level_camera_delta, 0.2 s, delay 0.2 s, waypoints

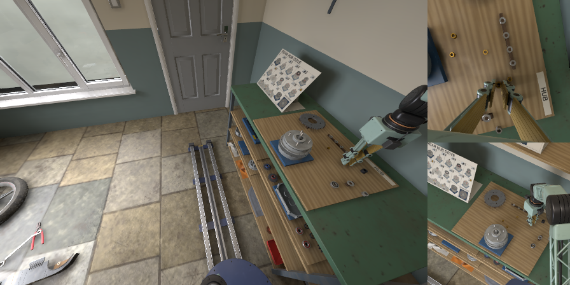R 674 603 383, 0 100 0, 98 0 -18, 18. Camera 647, 0 77 64, 100 0 0

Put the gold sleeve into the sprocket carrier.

R493490502500499500492
